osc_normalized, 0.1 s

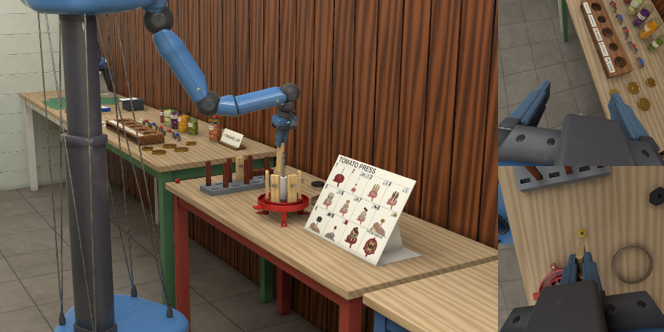R 435 -527 1013, 13 28 -95, 91 -41 0, 11. L 460 512 1196, 53 41 -74, 61 -79 0, 94. Base. Camera -2069 -2100 1673, 80 55 -25, 57 -82 0

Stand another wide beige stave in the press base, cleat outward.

[-0.104, -0.126, -0.042, -0.008, 0.005, 0.163, 1.00, 0.000, 0.000, 0.000, 0.000, 0.000, 0.000, -1.00, 0.000, 0.000, 0.000]
